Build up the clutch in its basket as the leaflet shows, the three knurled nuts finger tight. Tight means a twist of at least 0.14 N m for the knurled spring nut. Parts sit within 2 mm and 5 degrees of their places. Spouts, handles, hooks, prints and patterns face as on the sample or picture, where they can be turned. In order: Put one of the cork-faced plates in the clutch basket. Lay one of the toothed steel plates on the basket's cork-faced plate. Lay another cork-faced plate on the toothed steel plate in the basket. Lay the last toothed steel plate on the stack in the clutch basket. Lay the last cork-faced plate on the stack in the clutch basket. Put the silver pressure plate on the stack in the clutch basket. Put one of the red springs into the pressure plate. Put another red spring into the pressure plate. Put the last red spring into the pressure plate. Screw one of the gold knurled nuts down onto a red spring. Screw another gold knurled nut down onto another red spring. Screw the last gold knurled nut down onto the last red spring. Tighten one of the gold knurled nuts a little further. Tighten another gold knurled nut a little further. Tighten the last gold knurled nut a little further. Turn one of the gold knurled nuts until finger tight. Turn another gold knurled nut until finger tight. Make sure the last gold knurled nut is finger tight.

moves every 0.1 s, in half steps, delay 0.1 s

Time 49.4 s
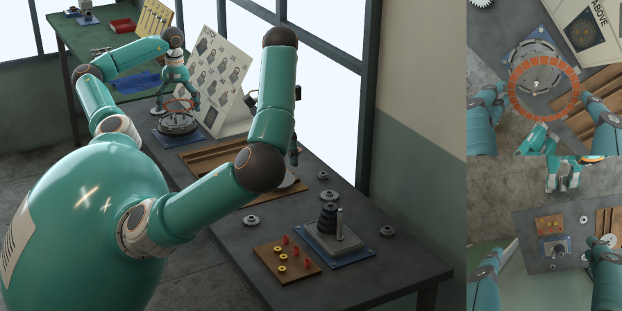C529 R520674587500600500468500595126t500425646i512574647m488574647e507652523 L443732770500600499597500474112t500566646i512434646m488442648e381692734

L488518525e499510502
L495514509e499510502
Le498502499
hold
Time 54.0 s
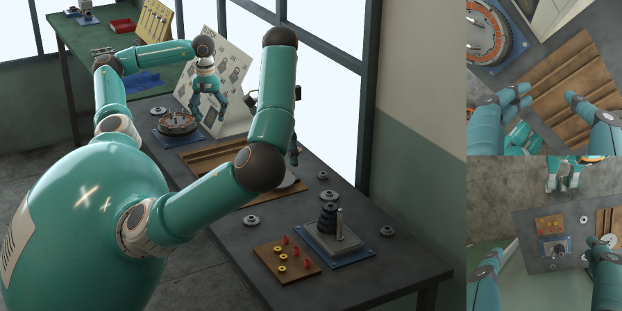C529 R520674587500600500468500595126t500425646i512574647m488574647e507651523 L474731741501600500597499475045t500538646i512474647m488477647e399685739

L560500437t500488500i500506500m500505500
L559500439t500487500i500504500m500503500
L559500439500500500500t500498499i500503499
L560500437t500496499i500505499m500505499e567478493
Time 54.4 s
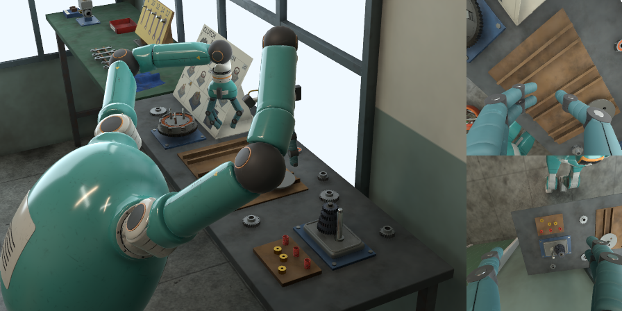C529 R520674587500600500468500595126t500425646i512574647m488574647e507651523 L485731729501600500597499475026t500524646i512481647m488481647e409683739

L561498438t500497500i500501500m500501500
L561496438500500500500t500494499i500502499m500502499
L560500437t500498500i500499500m500499500
L560502437t500499500i500500499m500501500
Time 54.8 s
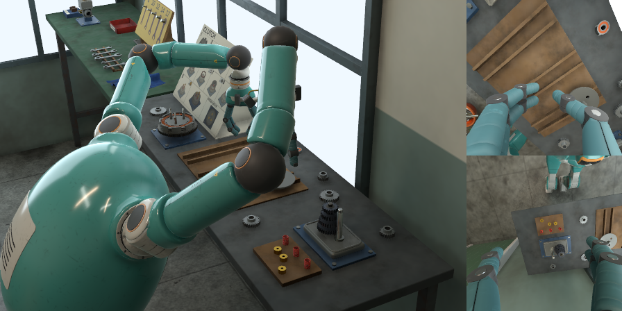C529 R520674587500600500468500595126t500425646i512574647m488574647e507652523 L500731714500600500597500475019t500521645i512484646m488484646e429677736

L559502439t500496499i500502499m500503499
L559508439t500499500i500499500m500499500
L559518439t500497499i500502500m500501499e568492470
L557530443500500500500t500500501i500498501m500497501e567496468
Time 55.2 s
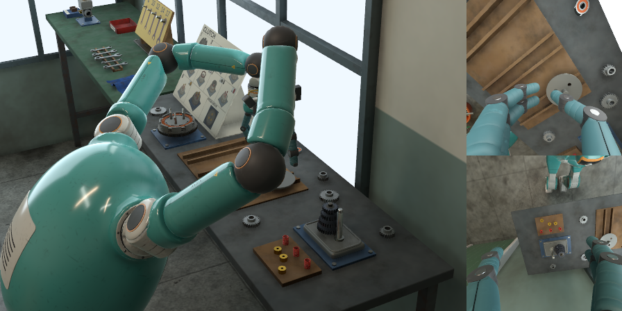C529 R520674587500600500468500595126t500425646i512574647m488574647e507652523 L512732702500600500597500475017t500519645i512484646m488485646e441676732

L552538447
L541546457m500498501
L530548469
L517538482
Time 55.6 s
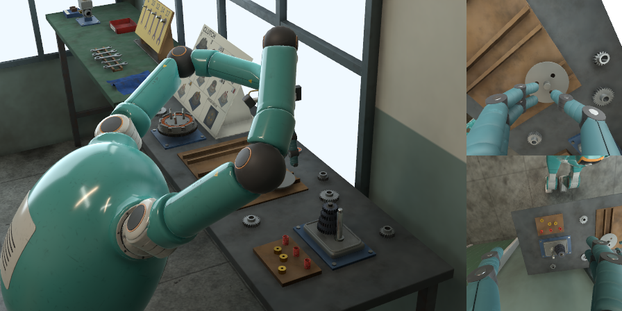C529 R521674587500600500468500595126t500425646i512574647m488574647e507652523 L522741692500600500597500475019t500519646i512483646m488483647e455677726

L507526492
L501512498
hold
L499500502
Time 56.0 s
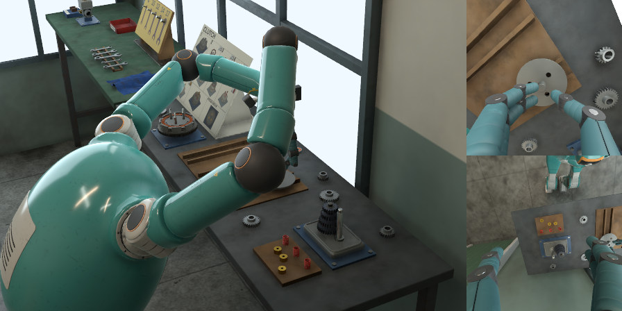C529 R520674587500600500468500595126t500425646i512574647m488574647e507652523 L524746690500600500597500475019t500519646i512483646m488483647e458679724

hold
hold
hold
L500508500
L498516499
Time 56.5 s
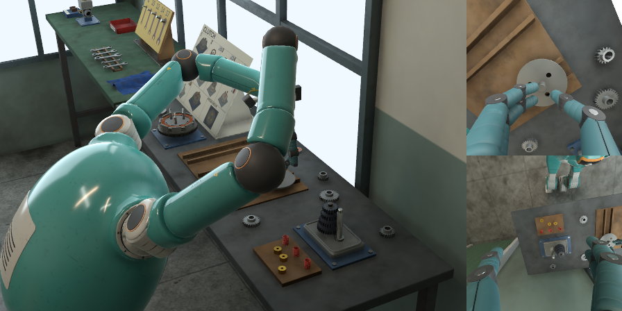C529 R520674587500600500468500595126t500425646i512574647m488574647e507652523 L523747690500600500597500475019t500519646i512483646m488483647e458679725

L498524499
L500528500500502500500
L500526500
L500520500
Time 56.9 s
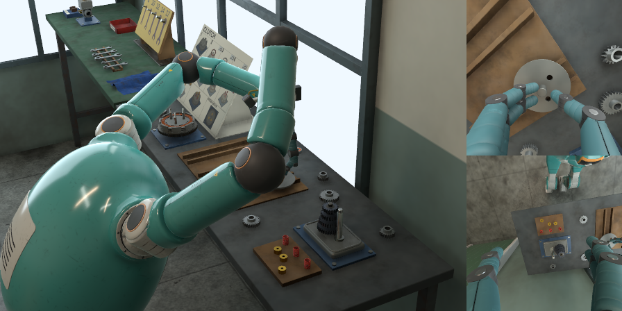C529 R520674587500600500468500595126t500425646i512574647m488574647e507652523 L523752690500600500597500474019t500519646i512483646m488483647e458682725

L500510500
hold
hold
Lt500495500i500504500m500504500
Lm500505500
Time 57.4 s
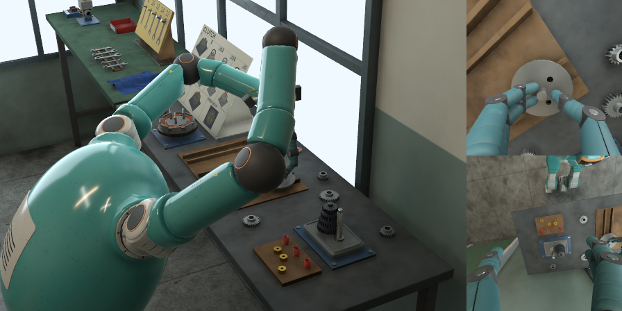C529 R520674587500600500468500595126t500425646i512574647m488574647e507652523 L523753690500600500597500474019t500519646i512483646m488483647e458682725

Lt500494500i500505500m500505500
Lt500494500i500505500m500505500
Lt500497500i500505500m500501500
Lt500497499i500502500m500503499
Lt500492496i500505497m500506497
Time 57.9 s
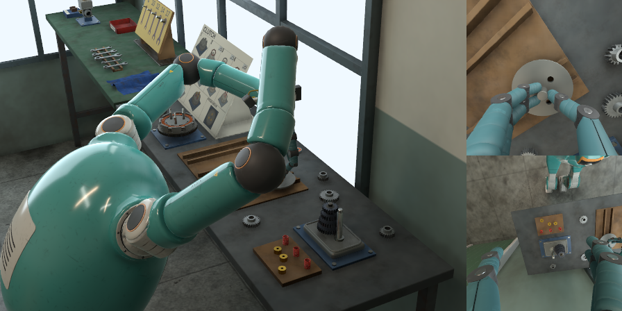C529 R520674587500600500468500595126t500425646i512574647m488574647e507652523 L523753690500600500597500474009t500513646i512488647m488487647e458682725

Lt500488494i500508496m500510496
Lt500491496i500506497m500508497
L498492499t500491496i500506498m500508497
L497480501
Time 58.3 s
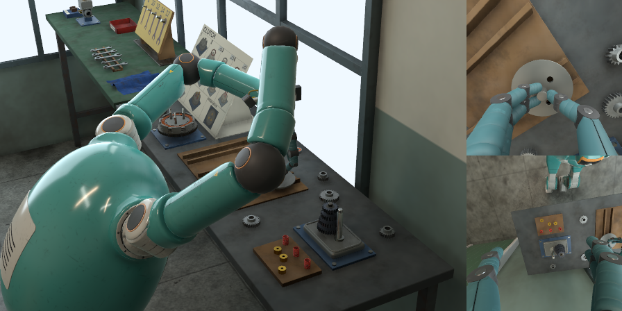C529 R520674587500600500468500595126t500425646i512574647m488574647e507652523 L523753690500600500597500474006t500512645i512489646m488488647e458682725

L494464506i500507497e488480500
L487450514t500490496m500509497
L473440531i500508497
L458434545t500488495i500509497m500510496
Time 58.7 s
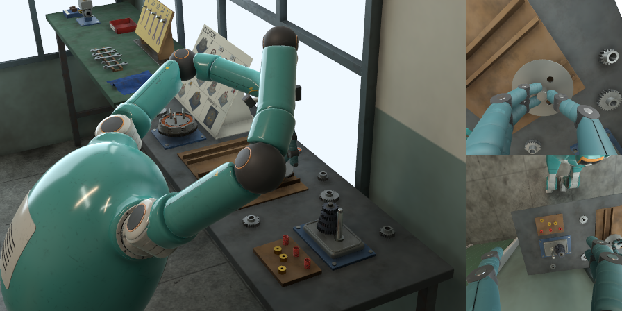C529 R521674587500600500468499595126t500425646i512574647m488574647e507652523 L520743693500600500597500474006t500511645i512489646m488488647e453678727

L446436557500504500500m500511496
L440442563499508502500
L437452568499508502500i500509496
L436462569502510501500
